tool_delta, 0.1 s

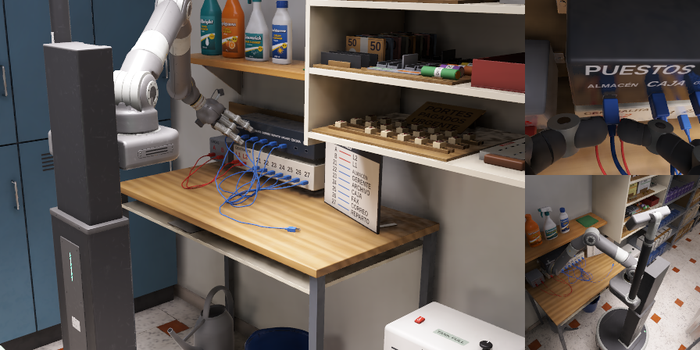R -114 573 2577, 65 70 30, 53 -13 -84, 8, tips 0 -17 158, 30 95 176, 0 14 160, -30 94 177. Camera 1544, 0 27 96, 100 0 0

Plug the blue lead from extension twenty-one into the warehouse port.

R510500510500500500492t500511493i500500500m500480489r500500500
